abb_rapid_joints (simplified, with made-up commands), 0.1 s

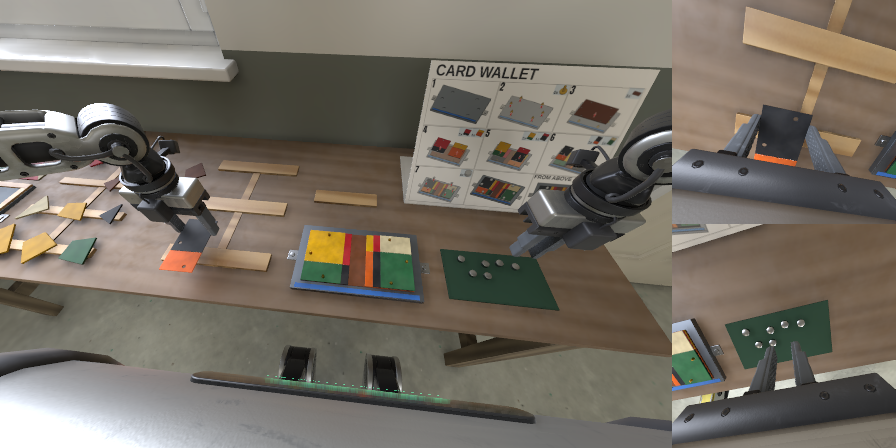R joints 72 78 -75 126 -95 90 -131, 337 -308 92, 0 0 -100, -2 -100 0, 21. L joints 105 75 -119 122 -95 76 46, 349 318 59, 0 0 -100, -1 -100 0, 63. Torso joints 332. Base. Head 5 54. Camera 112 7 435, 59 6 -81, 10 -100 0
T_ROB_R: MoveAbsJ [71.8,77.7,-75.5,126.2,-95.0,89.5,-130.9], v10, fine, tool0;
T_ROB_R: g_MoveTo 21.3;
T_ROB_L: MoveAbsJ [105.3,75.4,-119.2,122.2,-94.8,75.8,46.0], v10, fine, tool0;
T_ROB_L: g_MoveTo 63.0;
Set_torso [331.6];
Set_base [0.0,0.0,0.0];
Set_head [5.5,54.0];

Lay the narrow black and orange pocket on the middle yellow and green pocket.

T_ROB_L: MoveAbsJ [103.5,67.8,-117.2,124.0,-94.3,75.1,55.1], v400, fine, tool0;
T_ROB_L: g_MoveTo 58.2;
Set_base [0.0,-0.1,0.0];
Set_head [5.3,53.9];
